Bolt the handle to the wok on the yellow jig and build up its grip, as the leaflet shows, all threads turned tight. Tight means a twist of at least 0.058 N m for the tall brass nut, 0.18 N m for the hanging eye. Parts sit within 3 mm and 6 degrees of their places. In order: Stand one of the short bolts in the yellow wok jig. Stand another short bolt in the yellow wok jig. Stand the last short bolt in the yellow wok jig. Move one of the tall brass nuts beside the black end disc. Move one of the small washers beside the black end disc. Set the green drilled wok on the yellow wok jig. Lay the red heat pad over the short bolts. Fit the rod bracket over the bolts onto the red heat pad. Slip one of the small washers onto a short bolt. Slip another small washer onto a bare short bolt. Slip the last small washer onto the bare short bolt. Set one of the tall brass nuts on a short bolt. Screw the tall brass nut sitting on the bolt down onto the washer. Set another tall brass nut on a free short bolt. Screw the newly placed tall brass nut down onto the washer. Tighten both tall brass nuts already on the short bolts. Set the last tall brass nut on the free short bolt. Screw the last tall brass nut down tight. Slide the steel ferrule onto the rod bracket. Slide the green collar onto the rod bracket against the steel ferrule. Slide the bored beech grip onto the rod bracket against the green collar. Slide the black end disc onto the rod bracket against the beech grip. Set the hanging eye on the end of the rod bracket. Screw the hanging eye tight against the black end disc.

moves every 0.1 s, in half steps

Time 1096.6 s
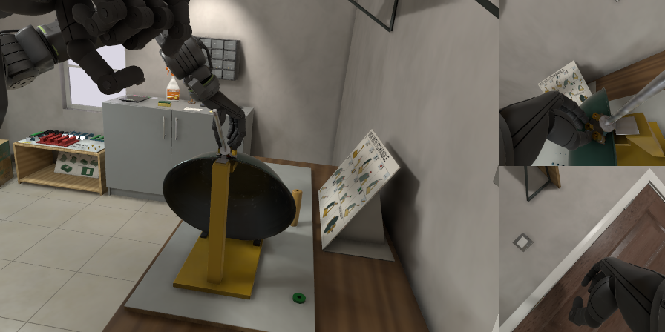C519 R483510320563577491576436489011t514523591i514556592m505536562r492534555l483533550e384526285 L491558444500600500408500462012t512473604i518448605m503449605r489448602l477446591e428495497

hold
L497502499t501495500i500504500m500505500r500505500l500504500
hold
L497502499i500504500m500506500r500505500l500505500
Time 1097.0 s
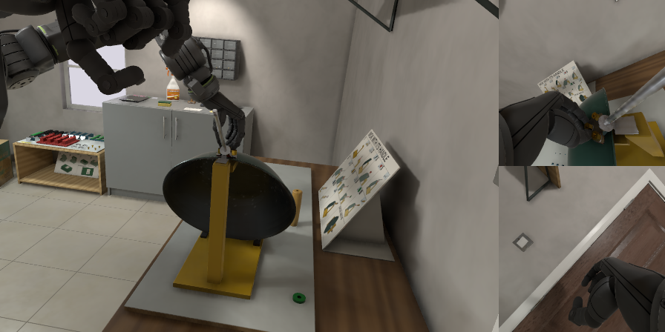C519 R483510320563577491576436489011t514523591i514556592m505536562r492534555l483533550e384526285 L491559444500600500408500462007t512470605i518450605m503452606r489451602l477449592e429495497

L497500499500504500500t500501500i499500500m500506500r500506500l500505500
L498500501500524500500t500498499i499502499m500501499l500506500
L498500501500546500500t501493498i499504499m500500499
L498500501500564500500t501491497i500506498
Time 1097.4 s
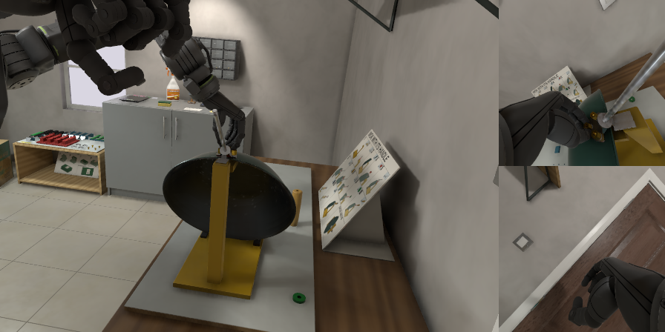C519 R483510320563577491576436489011t514523591i514556592m505536562r492534555l483533550e384526285 L491559443500600500404500473004t512469604i517450605m503455605r489457602l476455592e427496499

L498500501500570500500e480534549
L498498501499572498500t501493498m500501500r500501500
L499498503499572498500i500507498
L498498501499574498500t502495499
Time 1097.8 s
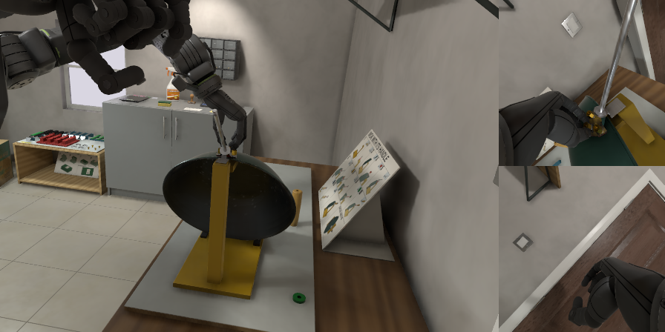C519 R483510320563577491576436489011t514523591i514556592m505536562r492534555l483533550e384526285 L491559443500600500402500519002t512467604i518449606m503456605r489458602l477456591e424501508

L500498500500570500500
L499498498499550498500
hold
hold
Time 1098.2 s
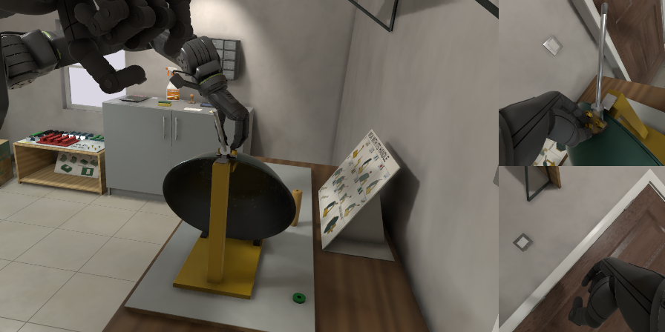C519 R483510321563577491576436489011t514523591i514556592m505536562r492534555l483533550e384526285 L491559444500600500410500545002t512468604i518451605m503456605r489458602l477456591e422505512

L496500498
Lt501493497i499505498
hold
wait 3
L497498499501500502500t501497499i500503499
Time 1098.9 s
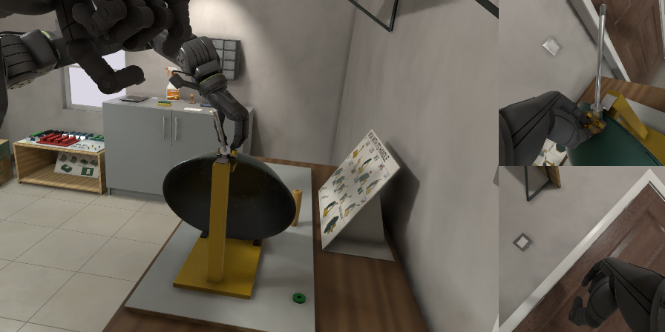C519 R483510320563577491576436489011t514523591i514556592m505536562r492534555l483533550e384526285 L491559444500600500411501545002t512468604i517451605m503456605r489458602l477456591e422505512

Lt500499500i500499500
L498494501t500501500m500499500r500499500l500499500
L498488501t500502500i500498500m500498500r500498500l500498500
L498484501500496500500t500502500i500497500m500497500r500497500l500497500
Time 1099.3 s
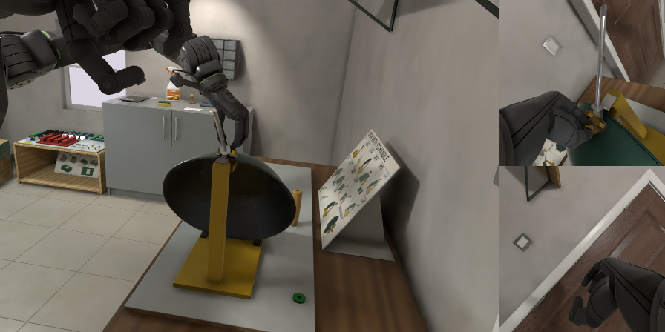C519 R483510320563577491576436489011t514523591i514556592m505536562r492534555l483533550e384526285 L491558444500600500411500545005t512470604i517449605m503455605r489457602l477455591e422505512

L496484501500486500500t500502500m500497500r500497500l500497500
L496488501500456500500m500497500r500497500l500497500
L496494498500426500500i500501500m500495500r500493500l500494500e517468465
L496498498500402500500t501501500r500493500l500494500
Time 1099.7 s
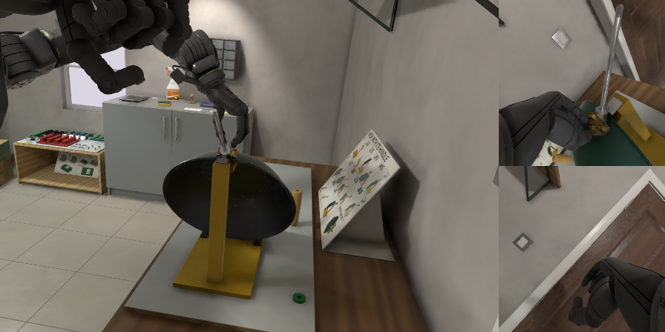C519 R483510320563577491576436489011t514523591i514556592m505536562r492534555l483533550e384526285 L491556444499600500403499526010t512472604i517447605m503451605r489453602l477451591e422502510

L497500499502396499500t501501500i501501500
L497502499502406499500m500499501
L498506501502426499500e529470440
L497510502502454499500
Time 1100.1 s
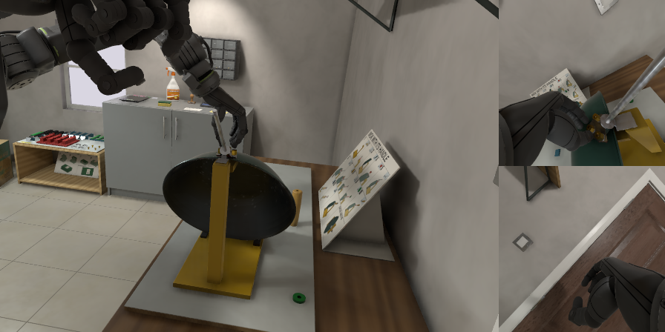C519 R483510320563577491576436489011t514523591i514556592m505536562r492534555l483533550e385526285 L491557443499600500404499471011t512472604i518448605m503448605r489448602l477446591e427497500

L497512502t500501501e509476470
hold
L497504502500498500500
hold
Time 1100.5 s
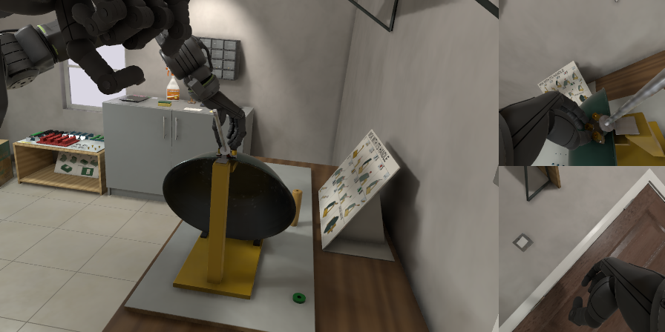C519 R483510320563577491576436489011t514523591i514556592m505536562r492534555l483533550e384526285 L491558444500600500407500462011t512472604i518448605m503448606r489447602l477446591e428494497

hold
Lt501501500
hold
Lt501494500i500505500m500506500r500505500l500505500
L497500499t501495500
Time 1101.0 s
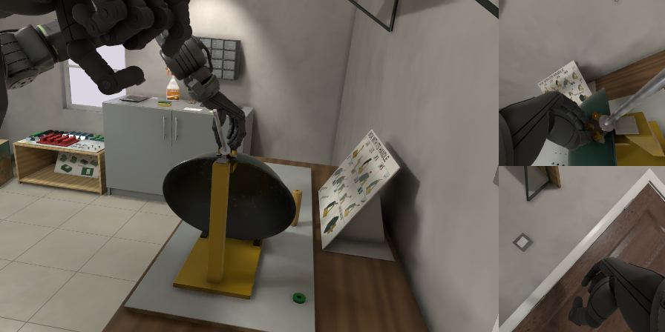C519 R483510320563577491576436489011t514523591i514556592m505536562r492534555l483533550e384526285 L491559444500600500408500462010t512472605i518449605m503449606r489448602l476447592e428494497

Lt501494500i500505500m500506500r500506500l500505500
Lt500500499i500500499m500506499r500506500l501505500
L497500499500514500500t501494498i499505498m500501499r500506500l500506500
L498500501500536500500t501490497i499507498m500501499
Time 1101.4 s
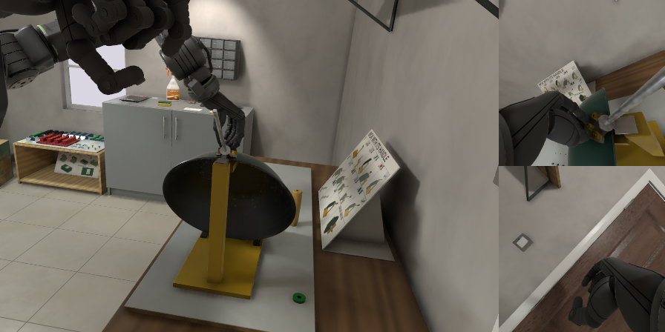C519 R483510320563577491576436489011t514523591i514556592m505536562r492534555l483533550e384526285 L491559443500600500407500463004t512469604i518450606m503457605r489456603l477454592e428494497

L500500500500556500500t501491497m500499499
L498500501499568498500i500508498e481536551
L498500501499572498500t502495499
L500498500499572498500t503498500i500506498m500499501
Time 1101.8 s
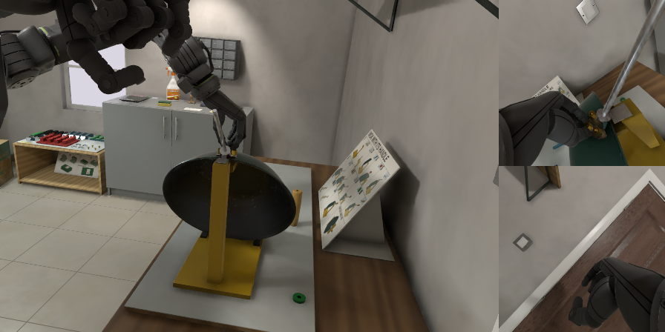C519 R483510320563577491576436489011t514523591i514556592m505536562r492534555l483533550e384526285 L491559444500600500400500498001t511466604i518450606m503456604r489458602l476457592e425499505

L499498498500572500500
L498498497500572500500t503496499i499507498
L497498499499560498500t502494498m500501499
L497498499499538498500t502493498
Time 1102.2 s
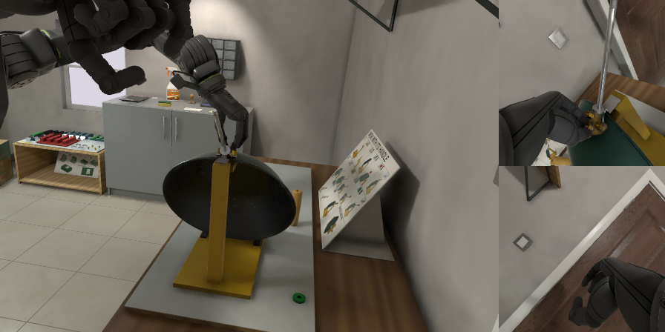C519 R483510320563577491576436489011t514523591i514556592m505536562r492534555l483533550e384526285 L491559444500600500408500538003t512468605i517450606m503455605r489458602l476457592e422503511

hold
hold
hold
hold
Lt501494498i500505498
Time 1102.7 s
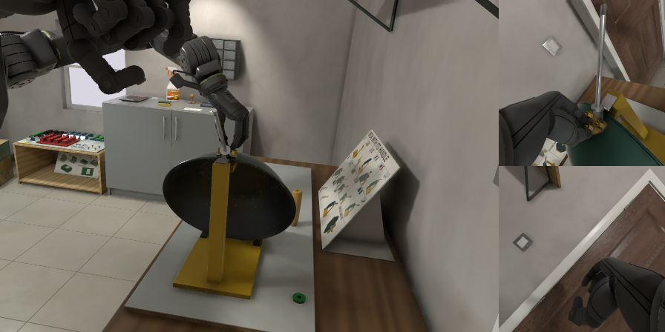C519 R483510320563577491576436489011t514523591i514556592m505536562r492534555l483533550e384526285 L491559444500600500411500545002t512468605i517450606m503456604r489458602l476457592e422504511

L497498499t500498499i500502499
L497494499t500501500i500499500m500499500r500499500l500499500
L497488499t500501500i500498500m500498500r500498500l500498500
L497484499500494500500t500502500i500498500m500497500r500497500l500497500
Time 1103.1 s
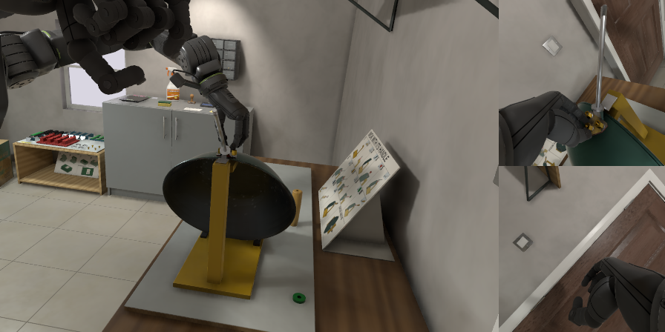C519 R483510320563577491576436489011t514523591i514556592m505536562r492534555l483533550e384526285 L491559444500600500411500545004t512469605i517449606m503456604r489458602l476457591e422504511

L496484501500486500500t500503500i500497500m500497500r500497500l500497500
L496488501500456500500t500504500i500496500m500496500r500496500l500496500
L497494499501426502500i500498500m500496501r500493500l500494500e517468465
L497498499500402500500t501502500i500501500r500493500l500494500
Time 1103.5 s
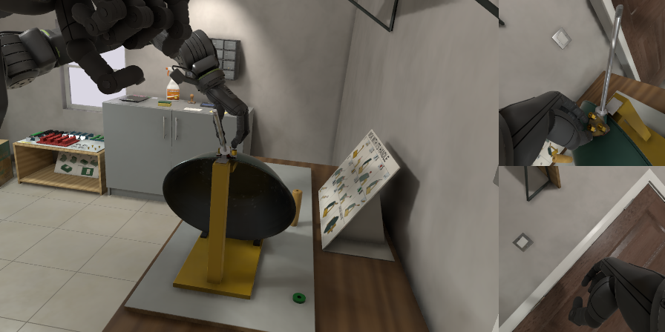C519 R483510320563577491576436489011t514523591i514556592m505536562r492534555l483533550e384526285 L491556444499600500403499525012t512473605i517445606m503451604r489453602l476451591e422502509

L497498499502396499500m500498501l500495500
L497502499502406499500t501500500m500498501e534470436
L496506501502426499500i501501499
L497510502502454499500m500499500
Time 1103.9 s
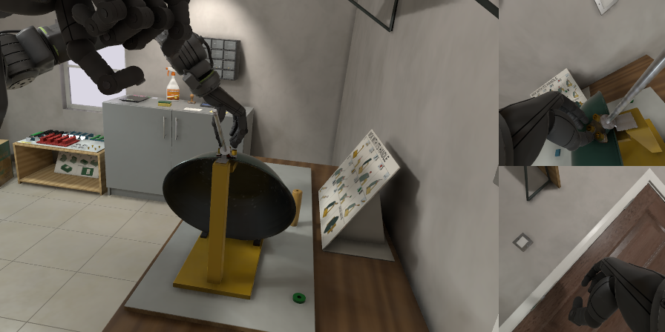C519 R483510320563577491576436489011t514523591i514556592m505536562r492534555l483533550e384526285 L491557443499600500404499471013t513474605i517448606m503448605r489448602l476447591e427496500

L497512502l501499500
L497508502500492500500
hold
hold
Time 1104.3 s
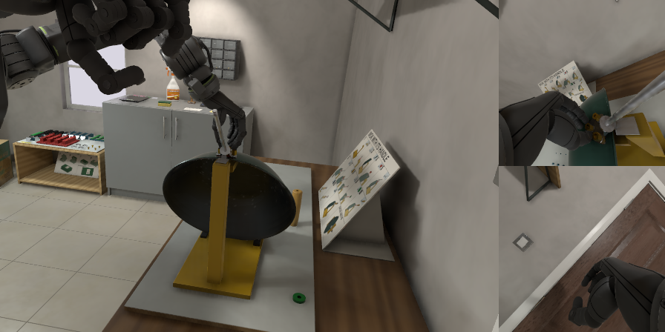C519 R483510320563577491576436489011t514523591i514556592m505536562r492534555l483533550e384526285 L491558444500600500408500462012t512473604i518448605m503448605r489448602l477446591e429496498

hold
L497502499t501498500i500502500m500503500r500503500l500502500
Lt501495500i500504500m500505500r500506500l500504500
L497502499l500504500
L497500499500504500500t500496500i500504500m500505500r500506500l500504500
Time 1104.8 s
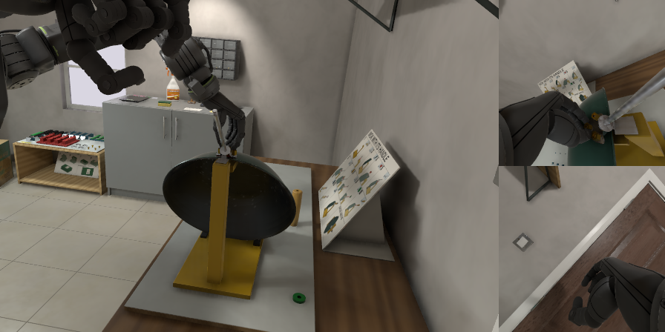C519 R483510320563577491576436489011t514523591i514556592m505536562r492534555l483533550e384526285 L491559443500600500408500462005t512469605i518450605m503453605r489453602l477450591e429496498

L498500501500524500500t500501500i500499500m500505500r500506500l500504500
L498500501500548500500m500505500l500504500
L498500501499564498500t501495499i499504499m500500499l500505500e477514542
L499498503499570498500t501490497i499507498m500499499
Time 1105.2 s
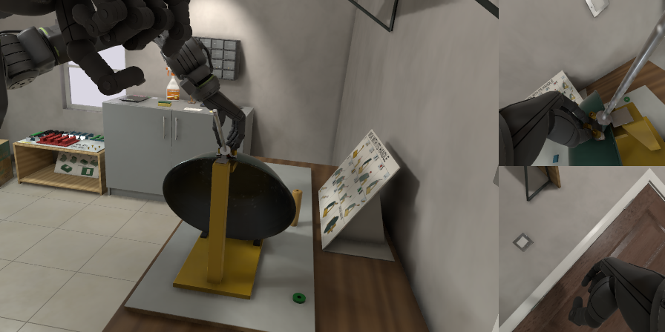C519 R483510320563577491576436489011t514523591i514556592m505536562r492534555l483533550e384526285 L491559443499600500401499487003t513469605i518449606m503457605r489458602l477455592e427498502

L499498503499572498500
L498498501500572500500i500507498
L500498500500572500500
L500498500499568498500
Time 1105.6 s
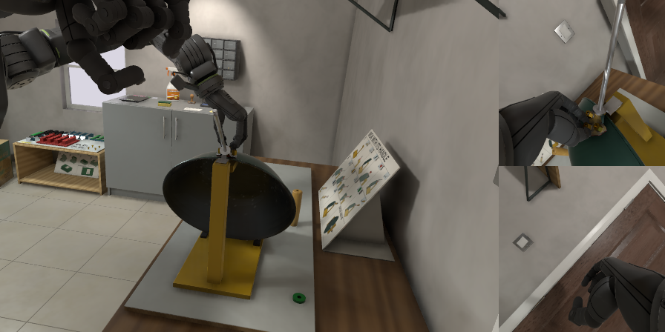C519 R483510320563577491576436489011t514523591i514556592m505536562r492534555l483533550e384526285 L491559444499600501404499529002t512467604i518450606m503456604r489458602l477456592e423502509

L500498500499550498500
Lt501494498i500506498
Lt501493498
hold
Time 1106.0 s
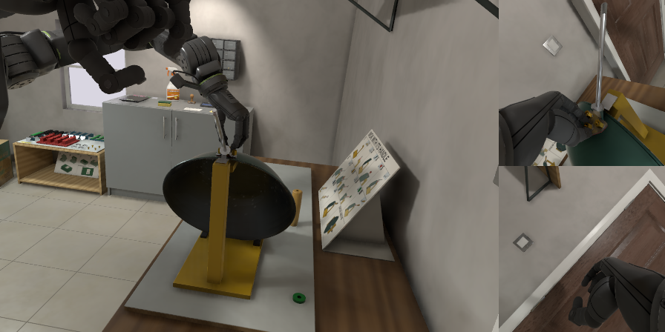C519 R483510321563577491576436489011t514523591i514556592m505536562r492534555l483533550e384526285 L491559444500600500411500545002t513468604i518450606m503456604r489458602l477456591e422504511

hold
hold
Lt500496499i500503499
L496498498t500501500i500501500
L496494498i500499500m500499500r500499500l500499500e501492494
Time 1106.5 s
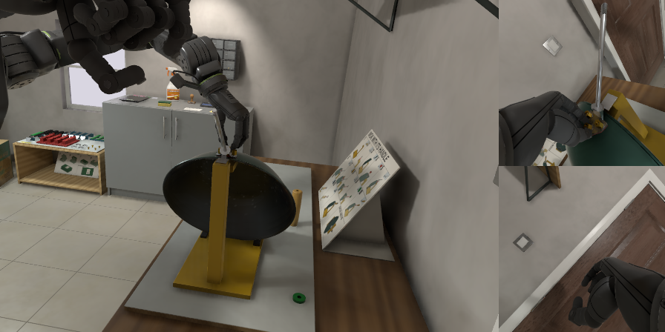C519 R483510321563577491576436489011t514523591i514556592m505536562r492534555l483533550e384526285 L491559444500600500411500545003t512469605i518450606m503456604r489458602l477456592e422504511

L494488499t500501500i500498500m500498500r500498500l500498500e499490496
L497484499500496500500t500502500i500497500m500497500r500497500l500497500
L496484501500486500500t500502500i500496500m500496500r500496500l500496500
L497488499500456500500t500503500i500495500
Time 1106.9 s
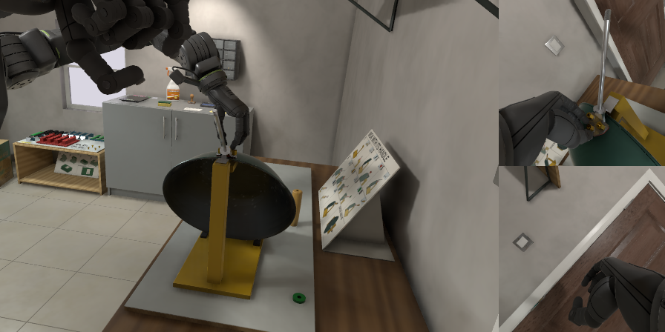C519 R483510320563577491576436489011t514523591i514556592m505536562r492534555l483533550e384526285 L491557444500600500410500543008t512471605i518448606m503453604r489455602l477453591e421503511

L497494499501426502500i500498500m500496501r500495500l500495500
L496498498500402500500i500502500r500493500l500494500e528462448
L496500498500396500500
L497502499501406497500m500499500
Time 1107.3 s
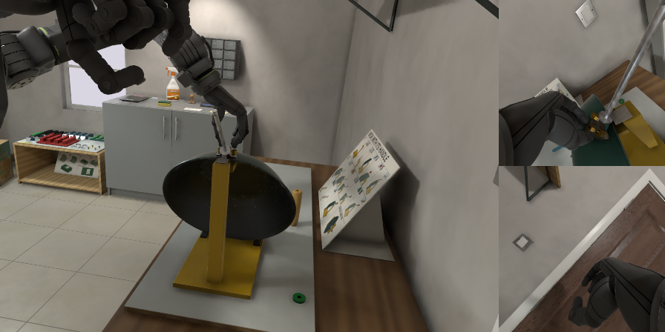C519 R483510320563577491576436489011t514523591i514556592m505536562r492534555l483533550e384526285 L491557443499600499401499488012t512473605i518448606m503449605r489448602l477447591e425498504

L497506502502426499500m500499500
L497510502502454499500
L497510502
L497508502
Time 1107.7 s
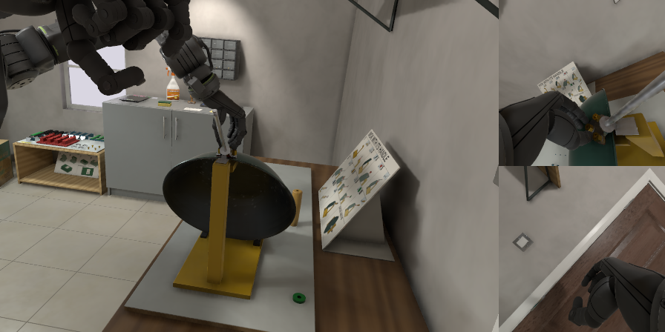C519 R483510320563577491576436489011t514523591i514556592m505536562r492534555l483533550e384526285 L491558443500600500407500462012t512473605i518448606m503448605r489447602l477446591e429496498

L497506502500498500500
Lt501501500
L497500499
hold
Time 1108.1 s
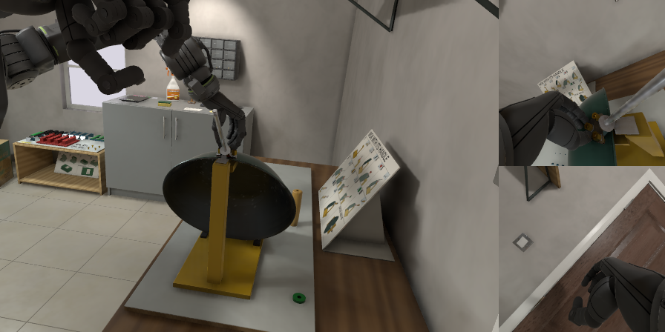C519 R483510320563577491576436489011t514523591i514556592m505536562r492534555l483533550e384526285 L491559444500600500408500462012t512472604i518448606m503448605r489447602l477446591e429496498

hold
Lt502502500
Lt501498500i500504500m500503500r500503500l500502500
Lt501496500i500506500m500505500r500506500l500504500
L500500500i500506500m500505500l500505500
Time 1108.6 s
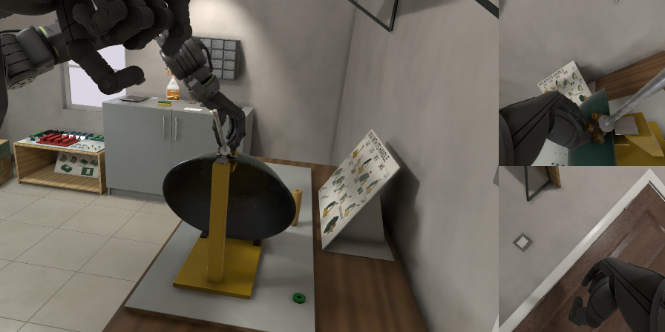C519 R483510320563577491576436489011t514523591i514556592m505536562r492534555l483533550e384526285 L491559443500600500408500462007t512471604i518450606m503451605r489451602l477449592e429496498

Lt501496500i500501499m500505500r500506500l500505500
L498502501500504500500t501501500m500505500r500506500l500505500e499496496
L497500499500520500500t501499500i500504499m500501500r500506500l500505500
L498500501500540500500t501494498i500508498m500500499l500505500
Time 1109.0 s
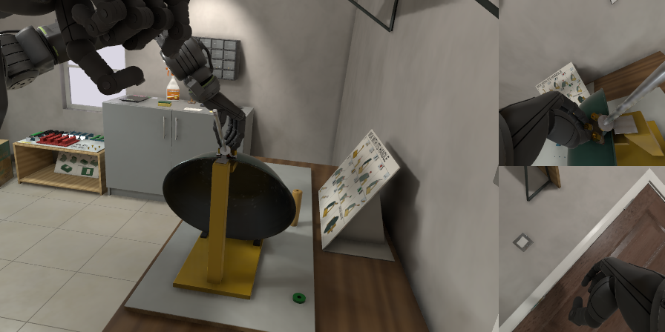C519 R483510320563577491576436489011t514523591i514556592m505536562r492534555l483533550e384526285 L491559443500600500406500465005t512471605i518450606m503456605r489457603l476454592e428496498

L498498501500556500500t501490497i500510498m500500499
L498498501500562500500t501492497i499509497m500500499
L498498501499564498500t501495499i499507498m500499500
L498498501499564498500i499507498e479518538
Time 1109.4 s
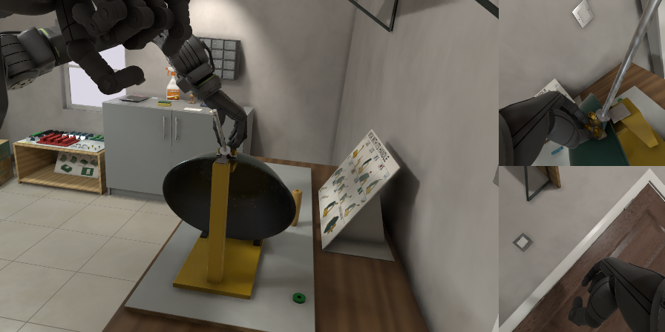C519 R483510320563577491576436489011t514523591i514556592m505536562r492534555l483533550e384526285 L491559443499600500400499498003t512469604i518451606m503455604r489459602l476458592e425499505

L498498501499564498500t502494498
L498498501499560498500t502492498m500501500
L498500501499542498500t501493498m500501500
Lt501496499i499506498m500500501
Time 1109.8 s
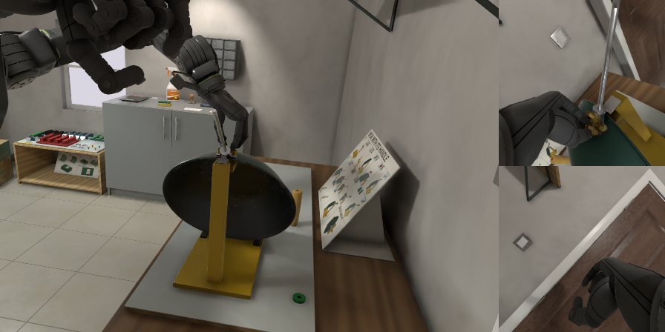C519 R483510320563577491576436489011t514523591i514556592m505536562r492534555l483533550e384526285 L491559443500600500405500532003t513469604i518451606m503455604r489459602l476458592e422502510

L497498499500508500500m500499500
hold
hold
hold
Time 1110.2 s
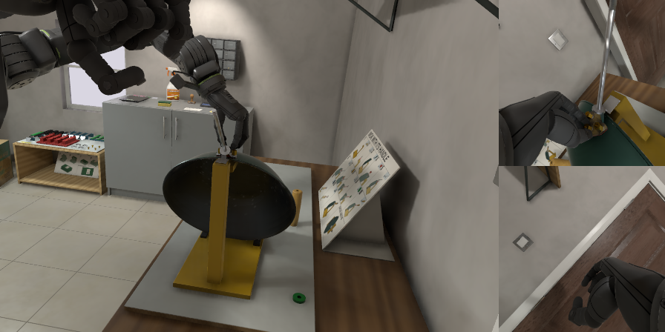C519 R483510320563577491576436489011t514523591i514556592m505536562r492534555l483533550e384526285 L491559443500600500406500535004t513470605i517452606m503454605r489459602l476458592e422502510

Lt500498499i500503499
L497498502t500499500i501500500
L497494502t500501500i500499500m500499500r500499500l500499500
L497488502t500502500i500498500m500498500r500498500l500498500
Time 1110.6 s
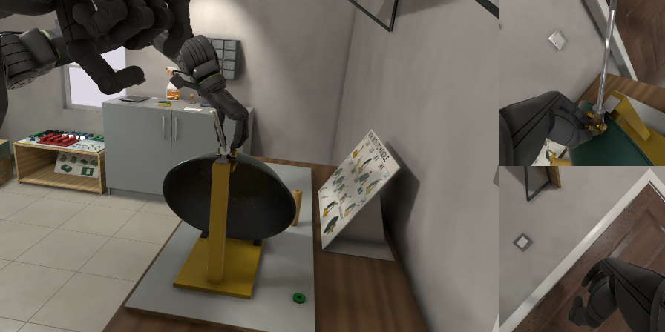C519 R483510320563577491576436489011t514523591i514556592m505536562r492534555l483533550e384526285 L491558444500600500406500535006t513471605i518450607m503454604r489459602l477457592e422502510

L498484501500496500500t500503500i499498500m500497500r500497500l500497500
L498484501500488500500t500503500i499497500m500497500r500496500l500496500
L497490499500462500500m500497500e509476477
L497494499500436500500i500498499m500497500r500493500l500494500
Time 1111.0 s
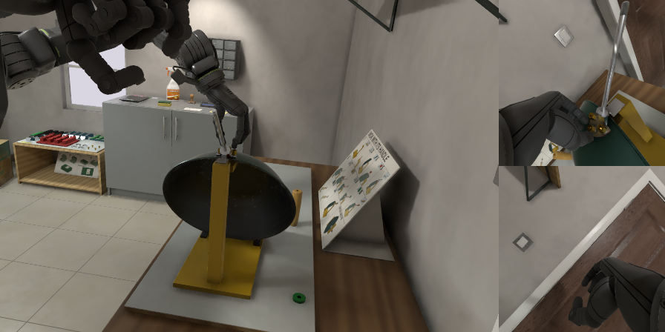C519 R483510320563577491576436489011t514523591i514556592m505536562r492534555l483533550e384526285 L491556444500600500404500528012t512474605i517447607m503451604r489455602l477454591e422501509

L496498498500414500500i501500499m500498501r500492500l500494500
L497498499502408499500l500494500
L496502501502418499500t500499500
L497506502502436499500i500501500m500499500e526482449
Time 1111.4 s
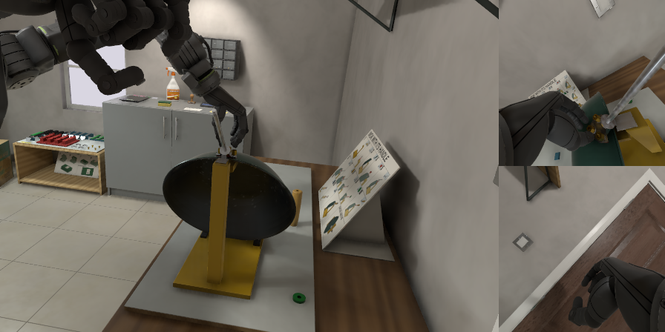C519 R483510320563577491576436489011t514523591i514556592m505536562r492534555l483533550e384526285 L491557443500600500403500474013t512474605i518447606m503449605r489447602l476447592e426496501

L497510502500460500500
L497512502500480500500
hold
hold
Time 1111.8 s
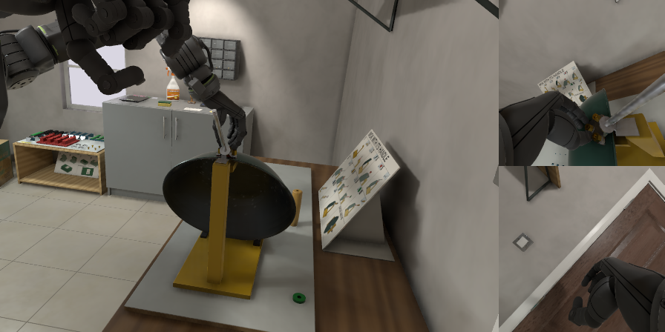C519 R483510320563577491576436489011t514523591i514556592m505536562r492534555l483533550e384526285 L491558444500600500408500462012t512472604i518448606m503448605r489447602l476446592e428495497

L498502501t501501500
hold
hold
Lt501502500
Lt501496500i500506500m500505500r500506500l500505500
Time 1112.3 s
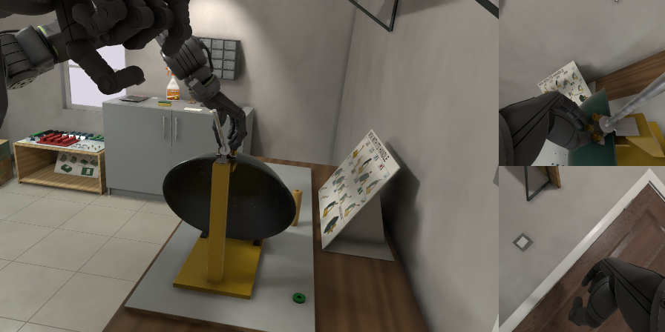C519 R483510320563577491576436489011t514523591i514556592m505536562r492534555l483533550e384526285 L491559444500600500408500462012t512472604i518448606m503448605r489447602l476446592e429495497

L497500499
Li500506500m500505500r500506500l501505500
Lt500501500i500501499m500505500r500506500l501505500
L496502501500512500500m500505500l500505500
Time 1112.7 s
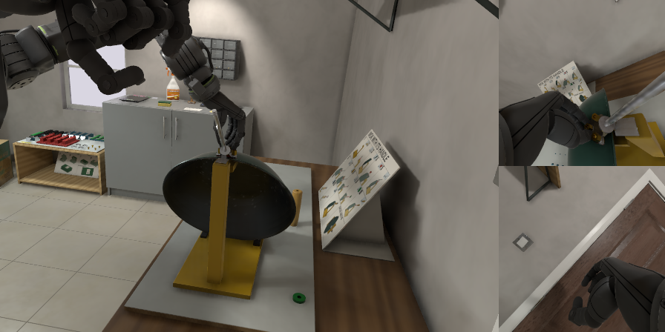C519 R483510320563577491576436489011t514523591i514556592m505536562r492534555l483533550e384526285 L491559443500600500408500462006t512471605i518451607m503454605r489454603l477452592e429495497

L497502499500532500500t500497499i500506498m500500499r500506500l500506500
L498500501500550500500t501493498i500508498m500500499
L498498501500560500500t501490497i499510498
L497498502500562500500e479518540
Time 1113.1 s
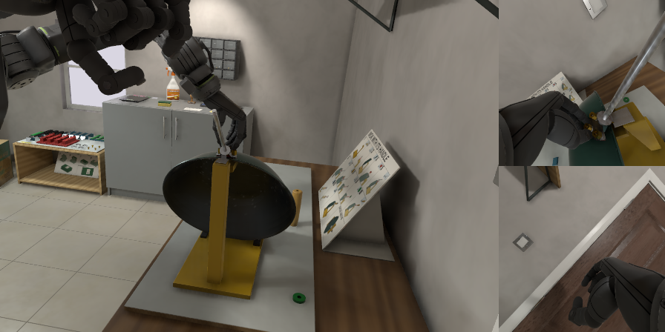C519 R483510320563577491576436489011t514523591i514556592m505536562r492534555l483533550e384526285 L491559443499600500401499489004t512469604i518451607m503455605r489460603l477458592e426497502

L498498501499562498500i499510497
L498498501499562498500t502493498
L498500501499564498500
L498498501499552498500e489514519
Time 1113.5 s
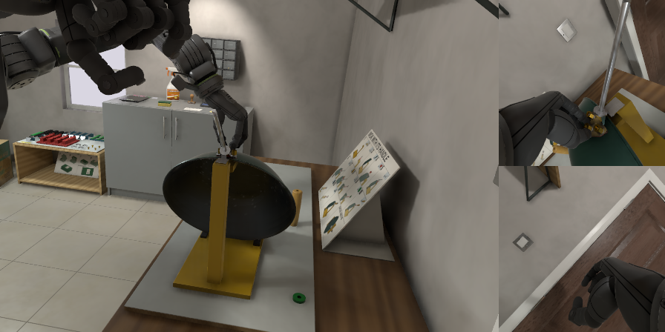C519 R483510320563577491576436489011t514523591i514556592m505536562r492534555l483533550e384526285 L491559443500600500402500521003t512469604i518451607m503455605r489460603l477458592e423501508

L498498501500532500500t502496499i499509497
L497498499500514500500t501497499i499507497m500499500
hold
Lt501496499i500507498
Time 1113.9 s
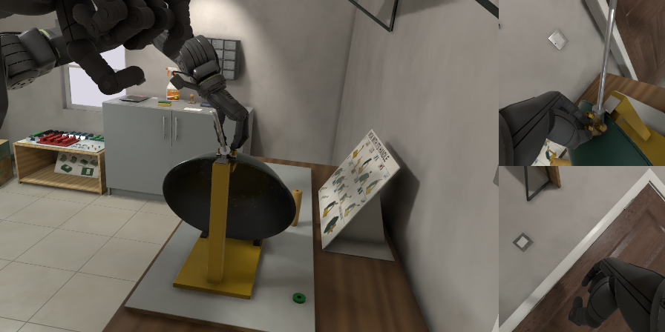C519 R483510320563577491576436489011t514523591i514556592m505536562r492534555l483533550e384526285 L491559443500600500406500535004t512470604i517452606m503454605r489460603l477458592e422501510

hold
Lt501496499i500505499
L496498501t500499500i499502499
Lt500501500i499500499r500499500
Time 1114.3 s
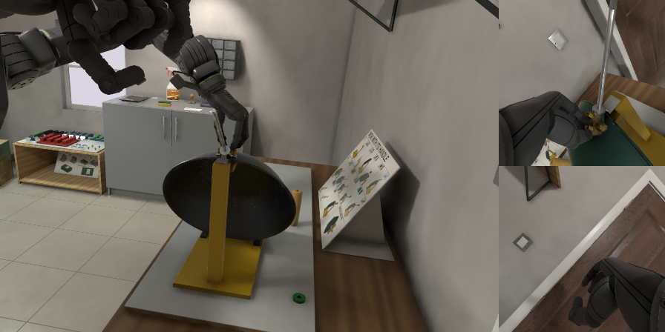C519 R483510320563577491576436489011t514523591i514556592m505536562r492534555l483533550e384526285 L491559443500600500406500535005t512470604i518451607m503454605r489460603l477458592e422501510

L497494502t500502500i499499499m500498500r500498500l500498500
L497488502t500502500i500498500m500497500r500497500l500497500
L498484501500496500500t500503500i500498500m500497500r500497500l500496500
L498484501500488500500t500502500i500498500m500497500
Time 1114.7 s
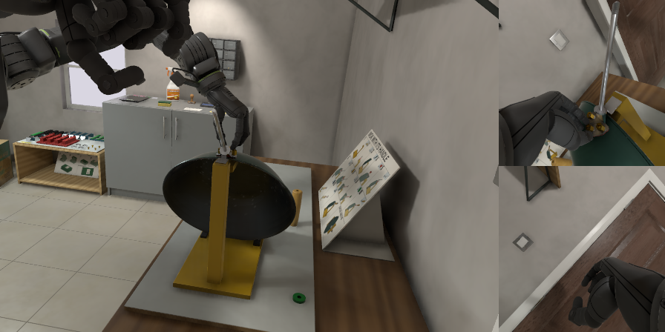C519 R483510320563577491576436489011t514523591i514556592m505536562r492534555l483533550e384526285 L491557444500600500406500534010t512473604i517449606m503451604r489457603l477455592e422501510

L498490501500462500500t500501500r500498500l500498500
L497494499500436500500m500498500r500494500l500494500
L496498501500414500500i500500499r500493499l500493500e526468452
L496500498500408500500m500498500r500492500l500494500
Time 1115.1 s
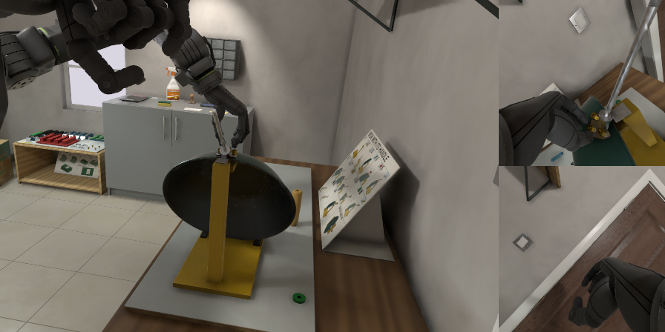C519 R483510320563577491576436489011t514523591i514556592m505536562r492534555l483533550e384526285 L491556444499600500400499498012t512474604i517448606m503449604r489451602l477449592e424498506

L497502499502418499500l500496500
L497506499502436499500m500499501
L497510502502460499500
L497512502
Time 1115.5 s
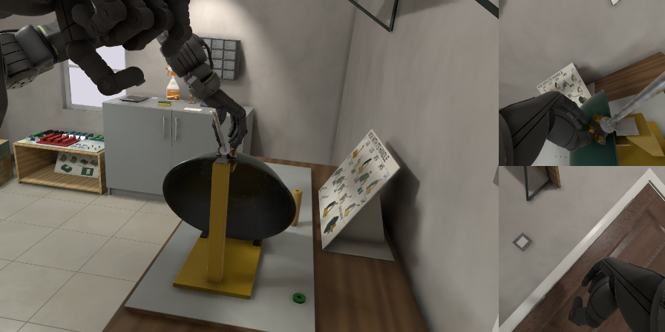C519 R483510320563577491576436489011t514523591i514556592m505536562r492534555l483533550e384526285 L491557443500600500406500465013t512474604i517448605m503448605r489447602l477446592e428495498

hold
Lt501500500
hold
hold
